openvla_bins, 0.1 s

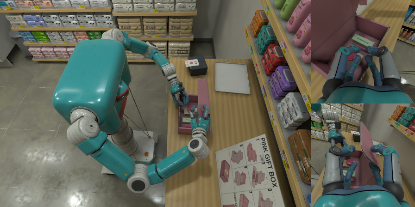R 217 33 916, 19 -71 68, 88 43 20, 50, tips 0 -33 123, 32 0 123, 0 30 123, -32 0 123. L 162 3 1099, 40 92 -1, -51 22 -83, 20, tips 0 17 124, 17 0 123, 0 -17 123, -16 0 123. Base. Camera 1891, -5 -54 -84

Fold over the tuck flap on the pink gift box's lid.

127 130 131 123 146 111 103 128 128 128 128 128 128 128 128 128 128 128 128 128 128 128 128 128 128 42 128 128 128 128 128 128 128 128 128 128 128 128 128 128 128
